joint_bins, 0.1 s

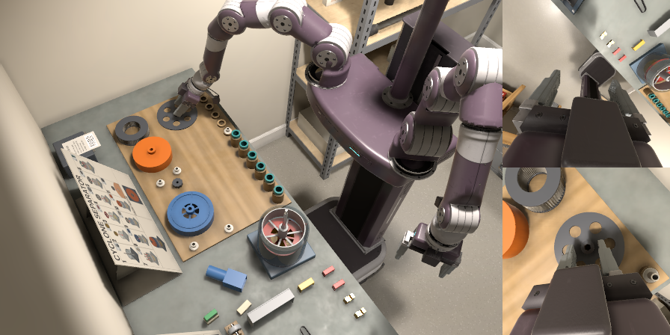R joints 51 60 34 72 -32 -22 13, 417 -561 50, 49 -29 -82, -51 -86 0, 44. L joints 52 2 20 123 0 35 -20, 233 410 321, 0 1 -100, 53 -85 0, 94. Torso joints 850. Base. Camera 806 540 1313, -31 -47 -82, -85 53 1

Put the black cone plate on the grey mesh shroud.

127 132 127 125 128 129 129 119 128 128 128 128 128 128 128 255 128 128 128 128
